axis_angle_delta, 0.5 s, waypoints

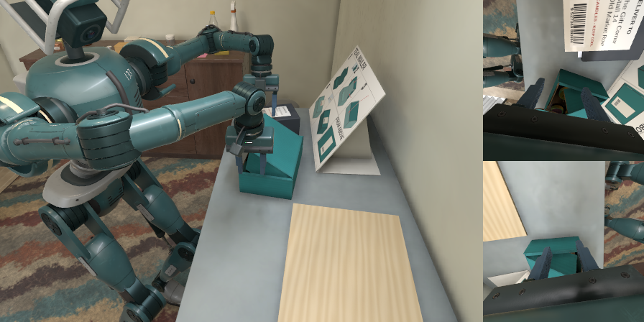R 458 77 121, -3 12 -99, -94 -33 -1, 46. L 359 362 126, 8 -20 -98, 94 33 1, 70. Base. Camera 756 -532 632, -38 72 -58, 89 45 -4

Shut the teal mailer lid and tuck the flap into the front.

right position: -7.3 4.1 7.9; rotation: -0.40 -0.92 -0.02 4.8; gripper: 1.8
left position: 6.9 -2.1 5.8; rotation: -0.05 -0.22 -0.98 30.6; gripper: 8.1
base: 0.0 0.0 0.0
